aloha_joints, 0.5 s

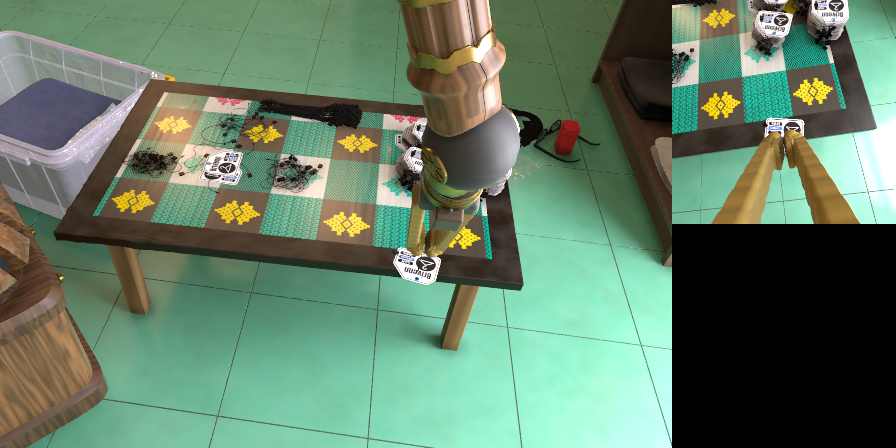R joints 45 65 95 55 32 -140, 744 -531 101, 31 30 -90, 70 -71 0, 1. Camera 237 -897 737, 47 53 -71, 78 -63 4
[0.787, 1.132, 1.663, 0.959, 0.559, -2.441, 0.00]

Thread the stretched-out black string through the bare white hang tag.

[0.787, 1.140, 1.659, 0.965, 0.556, -2.448, 0.03]
